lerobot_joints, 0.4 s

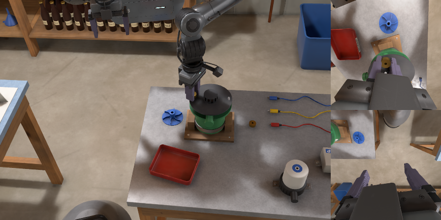R joints 141 33 -91 128 -84 50 -172, 299 -112 1158, 0 0 -100, 0 -100 0, 94. L joints 121 30 -116 112 -71 21 41, 448 141 973, 0 0 -100, -78 62 0, 25. Torso joints 579. Base. Camera 1409 34 1973, -67 1 -74, 8 100 -6
{"right_j1.pos": 140.5, "right_j2.pos": 33.0, "right_j3.pos": -90.8, "right_j4.pos": 127.8, "right_j5.pos": -83.6, "right_j6.pos": 49.6, "right_j7.pos": -172.4, "right_grip.pos": 100, "left_j1.pos": 120.8, "left_j2.pos": 29.7, "left_j3.pos": -115.7, "left_j4.pos": 111.9, "left_j5.pos": -71.2, "left_j6.pos": 21.1, "left_j7.pos": 41.4, "left_grip.pos": 26, "t1.pos": 578.8, "forward.pos": 0.0, "left.pos": 0.0, "turn_left.pos": 0.0}

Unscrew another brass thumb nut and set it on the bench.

{"right_j1.pos": 140.5, "right_j2.pos": 33.0, "right_j3.pos": -90.9, "right_j4.pos": 127.8, "right_j5.pos": -83.6, "right_j6.pos": 49.6, "right_j7.pos": -172.4, "right_grip.pos": 100, "left_j1.pos": 120.9, "left_j2.pos": 29.8, "left_j3.pos": -115.2, "left_j4.pos": 111.9, "left_j5.pos": -71.7, "left_j6.pos": 21.2, "left_j7.pos": 94.5, "left_grip.pos": 1, "t1.pos": 578.9, "forward.pos": 0.0, "left.pos": 0.1, "turn_left.pos": 0.0}
